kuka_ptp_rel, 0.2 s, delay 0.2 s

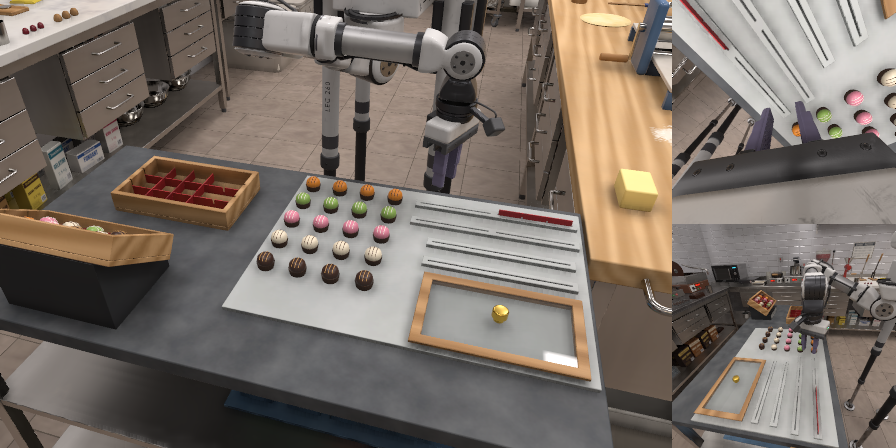R joints 25 111 -81 120 -67 88 25, 547 248 102, 0 -2 -100, 95 -32 0, 32. Torso joints 614. Base. Camera 1403 371 603, -75 -30 -59, -37 93 0

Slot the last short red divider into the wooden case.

PTP_REL {A1 -9.52, A2 -0.77, A3 -2.33, A4 -5.71, A5 -1.81, A6 0.14, A7 -3.92}
SET_torso({t1 0.9})
